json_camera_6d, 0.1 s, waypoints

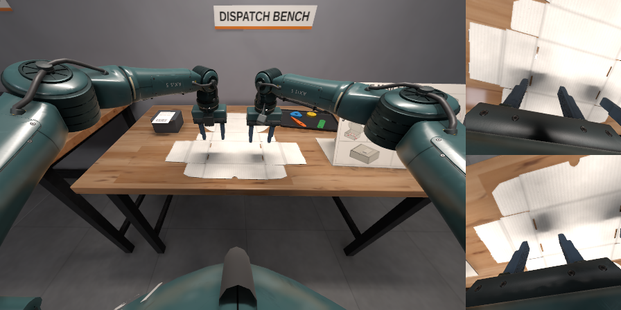R 103 -61 588, 0 72 70, -100 -1 2, 59. L -74 -73 592, 3 68 73, 100 -1 -3, 60. Base. Head 1 40. Camera 1200, 0 -76 -64
{"right": {"position": [0.103, -0.061, 0.588], "rotation": [-0.020, 0.696, -0.717, -1.000, -0.011, 0.017], "gripper": 0.059}, "left": {"position": [-0.074, -0.073, 0.592], "rotation": [0.010, -0.733, 0.680, 0.999, -0.015, -0.030], "gripper": 0.060}, "base": [0.000, 0.000, 0.000], "head": [0.022, 0.700]}

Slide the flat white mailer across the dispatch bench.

{"right": {"position": [0.102, -0.059, 0.599], "rotation": [-0.023, 0.697, -0.717, -1.000, -0.019, 0.014], "gripper": 0.034}, "left": {"position": [-0.074, -0.069, 0.603], "rotation": [0.006, -0.734, 0.679, 0.999, -0.023, -0.034], "gripper": 0.033}, "base": [0.000, -0.001, 0.000], "head": [0.020, 0.699]}
